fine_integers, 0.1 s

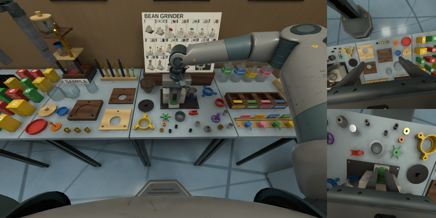R 569 -65 48, 0 0 -100, 0 100 0, 24. L 476 407 352, 0 0 -100, 0 100 0, 128. Base. Camera 128 1 545, 62 -1 -79, -1 -100 0
56916,-6493,4842,39,31380,22,2438,47629,40740,35207,-15,31412,-16,12800,0,0,0

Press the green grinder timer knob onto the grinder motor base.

56861,-6508,2846,45,31434,11,1300,47754,40747,35135,-16,31421,-15,12800,-8,15,0
